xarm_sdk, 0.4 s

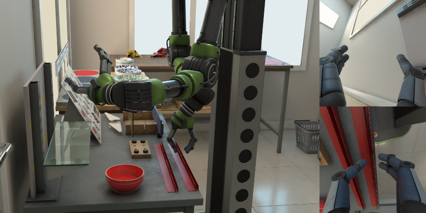R 186 160 -5, 0 -1 -100, -99 17 0, 26, tips 0 -22 145, 12 21 146, -12 21 146. L 573 327 365, 30 -85 43, 70 -12 -71, 114, tips 0 67 146, 12 -64 147, -12 -64 147. Base. Camera 730 1550 591, -30 -91 -28, -95 30 2
right.set_servo_cartesian([186.1, 159.6, -4.8, 179.9, -0.4, -99.7])
right.set_gripper_position(172)
right.move_thumb(0.0, -21.8, 145.2)
right.move_index(11.5, 20.8, 146.2)
right.move_middle(-11.5, 20.8, 146.2)
left.set_servo_cartesian([572.6, 327.1, 365.1, -58.5, 34.0, -141.7])
left.set_gripper_position(769)
left.move_thumb(0.0, 66.9, 146.1)
left.move_index(11.5, -64.2, 147.0)
left.move_middle(-11.5, -64.3, 147.0)
base.move(0.0, 0.0, 0.0)

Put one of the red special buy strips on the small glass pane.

right.set_servo_cartesian([186.0, 160.7, -22.5, 179.9, -0.3, -99.7])
right.set_gripper_position(178)
right.move_thumb(0.0, -21.9, 145.2)
right.move_index(11.5, 21.1, 146.3)
right.move_middle(-11.5, 21.1, 146.3)
left.set_servo_cartesian([572.6, 327.2, 365.1, -58.5, 33.9, -141.7])
left.set_gripper_position(561)
left.move_thumb(0.0, 50.9, 146.0)
left.move_index(11.5, -47.4, 146.9)
left.move_middle(-11.5, -47.3, 146.9)
base.move(0.0, -0.1, 0.0)
